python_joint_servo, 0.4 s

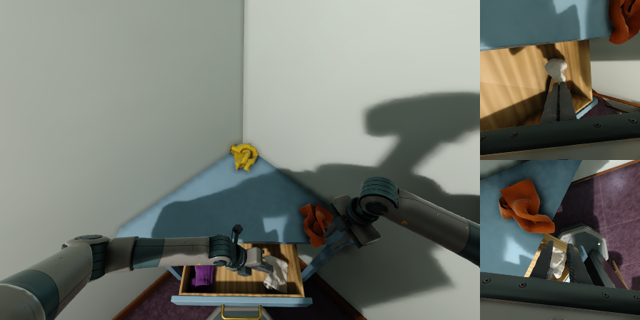R joints 22 58 -46 133 -121 93 -49, 373 -295 932, -3 8 -100, -95 -32 0, 29. L joints 32 24 -91 105 -142 42 -99, 327 -106 771, -2 -64 -77, -2 -77 64, 2. Torso joints 874. Base. Head 0 49. Camera 132 -2 1597, 66 0 -75, 0 -100 0
right.servo_j([0.389, 1.020, -0.803, 2.326, -2.109, 1.622, -0.853])
right.gripper.move(0.029)
left.servo_j([0.563, 0.425, -1.584, 1.829, -2.482, 0.732, -1.722])
left.gripper.move(0.002)
torso.move(0.874)
base.move(0.000, 0.000, 0.000)
head.move(0.000, 0.848)

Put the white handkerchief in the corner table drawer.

left.servo_j([0.554, 0.445, -1.608, 1.766, -2.467, 0.687, -1.763])
left.gripper.move(0.000)
